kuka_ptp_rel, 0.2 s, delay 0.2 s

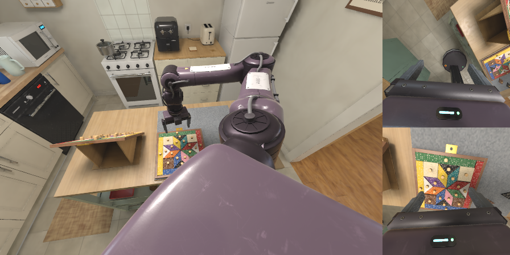R joints 73 81 -81 115 -83 -6 -19, 380 -370 181, 1 0 -100, -62 -79 -1, 110. L joints 147 27 -137 90 -78 48 137, 510 222 452, 0 0 -100, 0 -100 0, 110. Torso joints 915. Base. Head -57 52. Camera 97 -65 718, 33 -51 -79, -84 -54 0

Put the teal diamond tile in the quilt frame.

R: PTP_REL {A1 0.11, A2 0.04, A3 -0.13, A4 -0.06, A5 0.07, A6 0.03, A7 0.08}
R: GRIP(109.8)
L: PTP_REL {A1 -0.03, A2 0.06, A3 0.07, A4 0.06, A5 -0.03, A6 -0.08, A7 0.04}
